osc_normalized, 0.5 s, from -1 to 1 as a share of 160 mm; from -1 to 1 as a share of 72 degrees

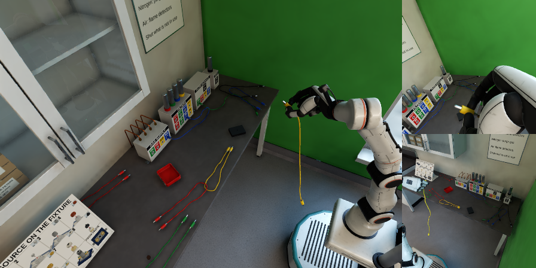R 564 91 1412, 74 7 -67, 10 -100 0, 0, tips 25 54 153, 26 82 155, 9 64 89, -14 61 80, -31 59 72. Base. Camera 451 836 2049, 39 -55 -73, -86 -51 -7

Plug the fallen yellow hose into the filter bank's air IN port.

[0.002, -0.001, 0.297, 0.000, 0.000, 0.000, 1.00, 0.000, 0.000, 0.000, 0.000, 0.000, 0.000, 0.000, 0.000, 0.000, 0.000, 0.000, 0.000, 0.000, 0.000, 0.000, 0.000, 0.000, 0.000]
